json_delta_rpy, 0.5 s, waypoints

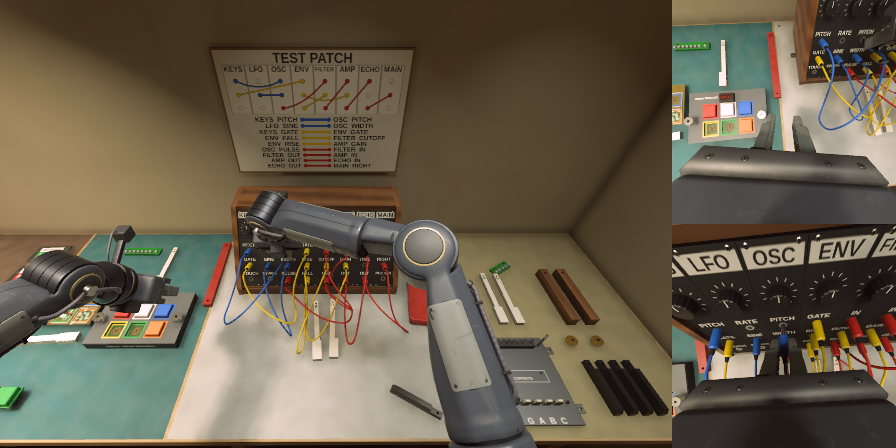R 601 135 153, 37 0 -93, 0 -100 0, 12. L 436 360 217, 52 -9 -85, -17 -99 0, 24. Base. Head 0 42. Camera 57 2 747, 74 0 -67, 0 -100 0

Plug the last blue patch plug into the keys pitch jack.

{"right": {"position": {"x": 18.2, "y": 0.9, "z": -9.9}, "rotation": {"roll": 0.1, "pitch": -0.1, "yaw": 0.0}, "grip": 0.00}, "left": {"position": {"x": -0.5, "y": -0.2, "z": 0.2}}, "base": {"forward": 0.2, "left": 0.0, "turn_left": 0.0}, "head": {"pan": -0.1, "tilt": 0.0}}
